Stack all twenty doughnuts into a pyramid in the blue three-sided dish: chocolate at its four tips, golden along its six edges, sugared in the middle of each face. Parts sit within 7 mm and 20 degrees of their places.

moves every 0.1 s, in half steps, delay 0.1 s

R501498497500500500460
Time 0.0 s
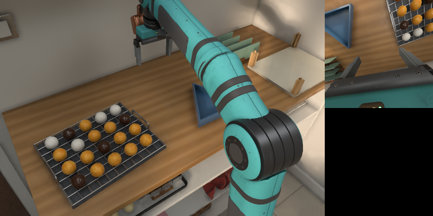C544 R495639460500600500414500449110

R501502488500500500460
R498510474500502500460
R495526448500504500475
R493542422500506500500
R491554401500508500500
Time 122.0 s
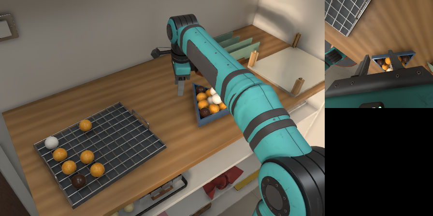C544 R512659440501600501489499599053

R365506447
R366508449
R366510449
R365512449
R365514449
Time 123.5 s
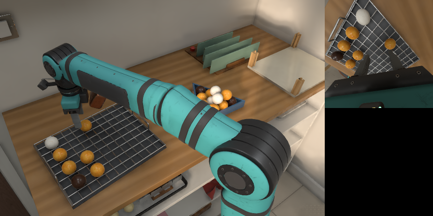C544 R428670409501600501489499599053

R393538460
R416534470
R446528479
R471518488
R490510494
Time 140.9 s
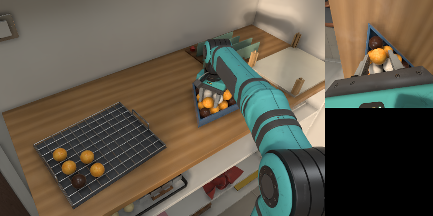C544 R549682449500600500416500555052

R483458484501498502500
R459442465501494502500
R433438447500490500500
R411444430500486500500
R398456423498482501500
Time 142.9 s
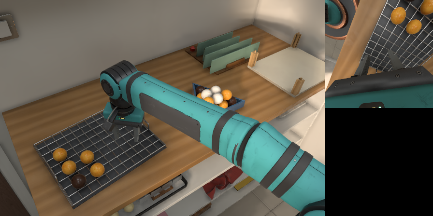C544 R471671389501600500401501512052

R399528420499484503500
R414530432499486503500
R433530447498488501500
R457526466
R476520481
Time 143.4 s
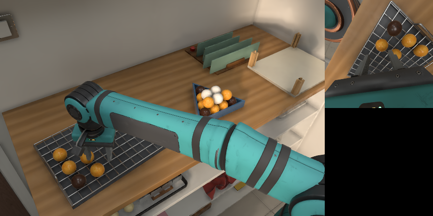C544 R453677376500600500400500502052

hold
hold
hold
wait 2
R502504499
R503522501501498502500
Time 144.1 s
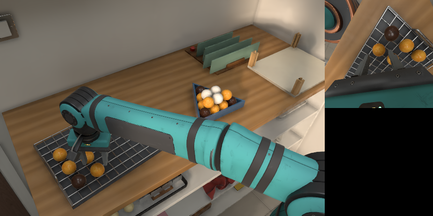C544 R452679375500600500400500502052

R503542501
R503554501
R504552498
R504538498
R504524498
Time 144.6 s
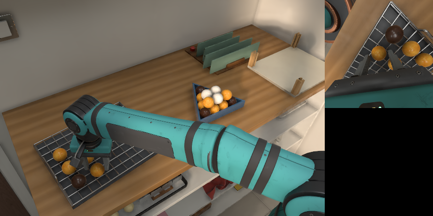C544 R452688375499600500400499501052

hold
R502502499500500500489
hold
hold
hold
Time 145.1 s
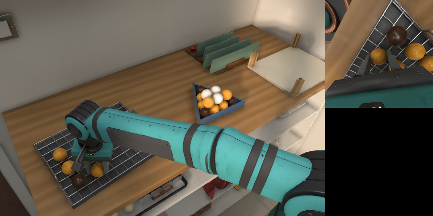C544 R452690375499600500400499501043

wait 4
R503494501
R508478507502498499500
R521460518
R544444540500494500500
R565438563500490500500
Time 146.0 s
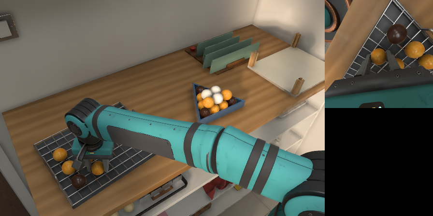C544 R454687377500600501400500500042

R583442580500488500500
R591448590500488500500
R597458593502488499500
R598464595502486499500
R599468597502486499500
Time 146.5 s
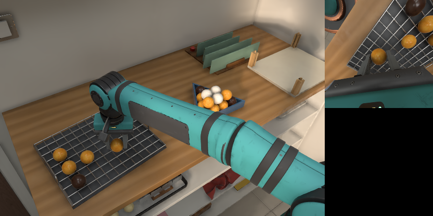C544 R471676394499600500400499492042

R599470597501486497500
R600474599501486497500
R602476598501486497500
R602478598502486499500
R602482598502486499500
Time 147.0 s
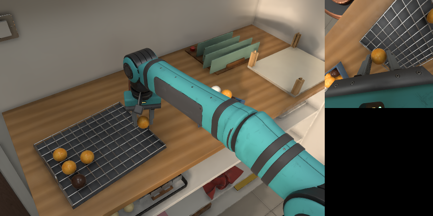C544 R491670415500600500402500482042

R600484599502486499500
R601484601502486499500
R601486601502486499500
R603488600502486499500
R602490598501486497500
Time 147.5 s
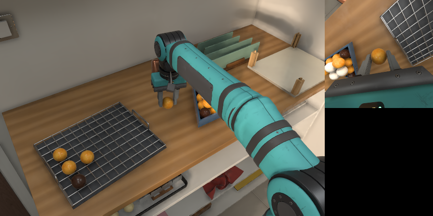C544 R512667435499600500404499472042

R602492598501486497500
R601494601501484497500
R601498601502484499500
R600500599502486499500
R595504594502488499500
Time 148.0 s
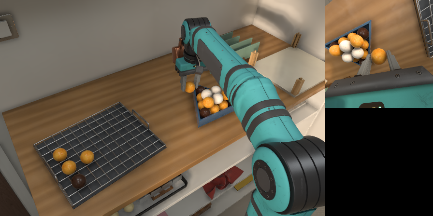C544 R533666456499600500408499462042

R582510581501488497500
R566512565501490497500
R542514541
R523512522
R508508507
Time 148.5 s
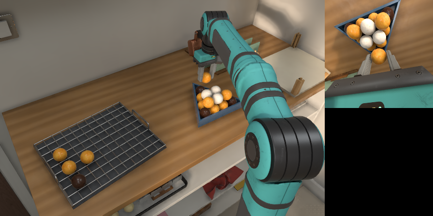C544 R548669471500600500410500456042

hold
hold
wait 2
R499502498
R498518496
R496536497
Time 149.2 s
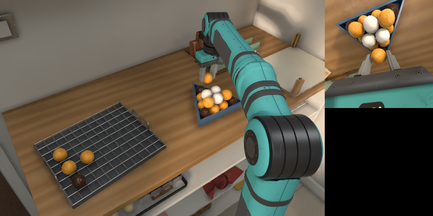C544 R548670472500600500410500455042

R495550496
R498552496
R498544496
R500532496
R498518496
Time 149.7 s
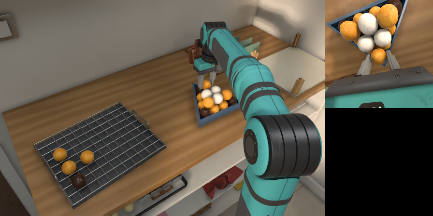C544 R548680471500600500410500455042

hold
R499500498
R499498498501500502511
hold
hold
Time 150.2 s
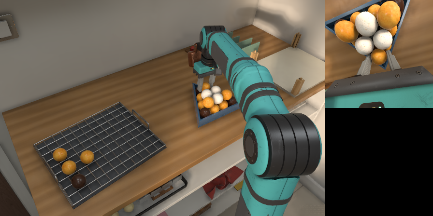C544 R548682471500600500410500455053

hold
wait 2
R501492497
R497472495499500498500
R490446489
R470418473
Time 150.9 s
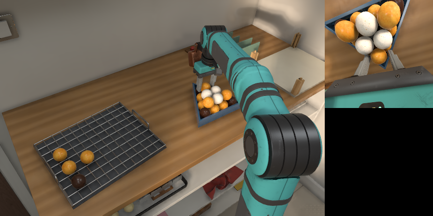C544 R548680471500600500410500455053

R447406456
R422410435
R405428423
R394448416
R390462411
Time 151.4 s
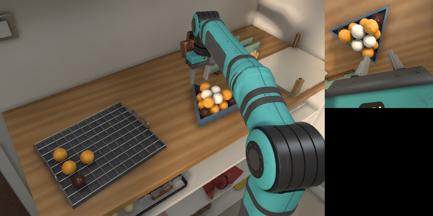C544 R534663461501600500411501455053

R386476409
R385486407
R384494405
R385500407
R385504407
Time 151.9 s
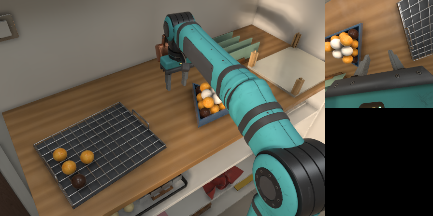C544 R511659442501600500410501455053

R385510407
R385514407
R387518406
R388520408
R386522409
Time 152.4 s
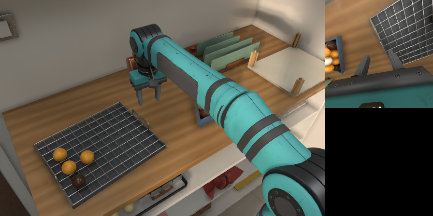C544 R489661425501600500410501455053

R386526409
R386530409
R389534410
R390536411
R390540411
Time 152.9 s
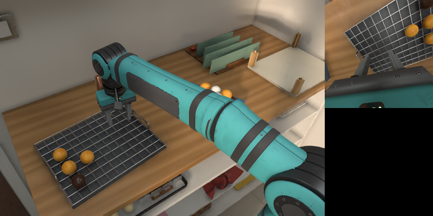C544 R463668404501600500410501455053

R394544416
R409544426
R429542443
R455534463
R475524479
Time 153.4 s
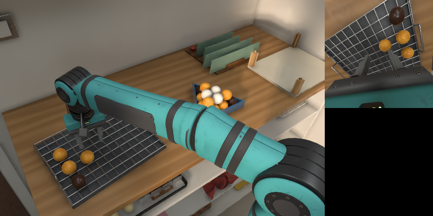C544 R444676389501600500411501455053

hold
hold
hold
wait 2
R502504499
R502522499
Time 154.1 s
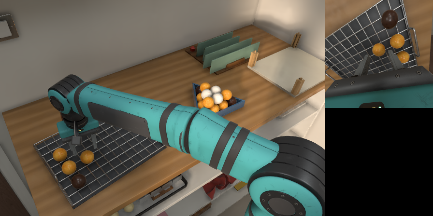C544 R442679388500600500410500455053

R504542500
R504554500
R504552500499498503500
R502538499
R502522499
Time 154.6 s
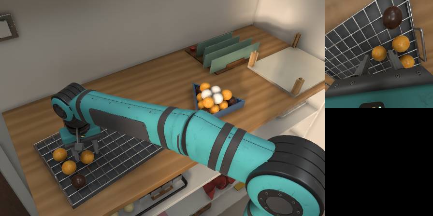C544 R442687388500600500411500455053

R502508499500500500500
R502502499500500500489
hold
hold
hold
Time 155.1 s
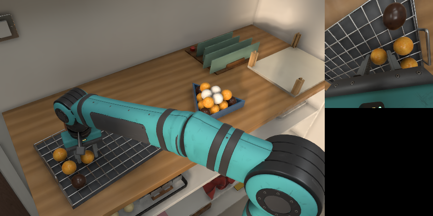C544 R442690388500600499411499455043

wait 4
R504494500
R514478506502502499500
R531462515
R559446534502502499500
R585442550
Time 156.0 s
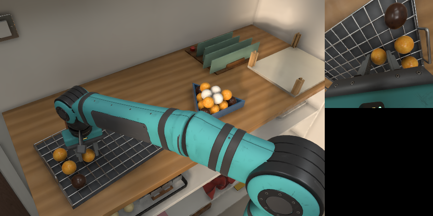C544 R444687389500600500411500455042

R606442564
R615446568
R619452571
R622456571
R622460571
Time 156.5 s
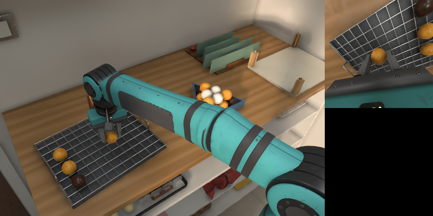C544 R466676402500600500410500456042

R622462573
R622464573
R622466573
R622468573
R624468572
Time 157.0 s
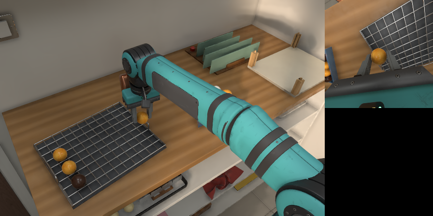C544 R491669418499600500410499456042

R624470572
R624470572
R625474574
R625476574
R625476574
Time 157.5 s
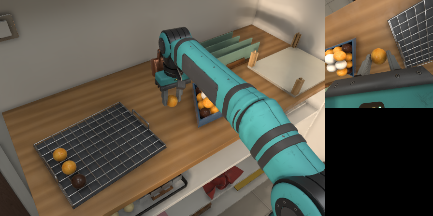C544 R516663433499600500410499456042

R623478575
R625480574
R625482574
R625486574
R622490571
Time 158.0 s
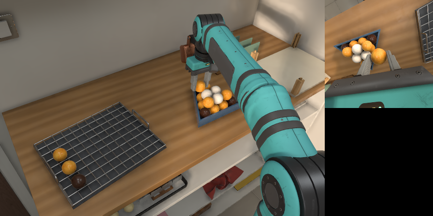C544 R542659449499600500410499456042

R605498562
R585502550
R555508532
R530508518
R512506505
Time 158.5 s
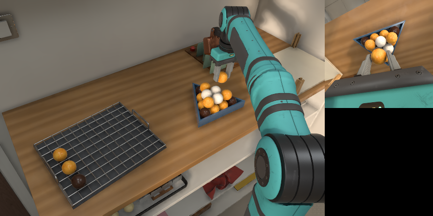C544 R561659460499600500410499456042

hold
hold
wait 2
R499502498
R499518498
R496538497
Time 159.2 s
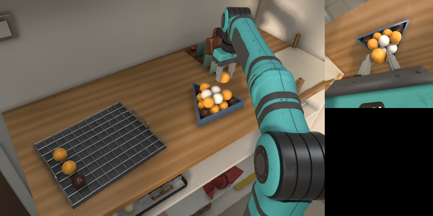C544 R562661460500600500410500456042

R496552497
R496554497
R498544496
R500532496
R500518496
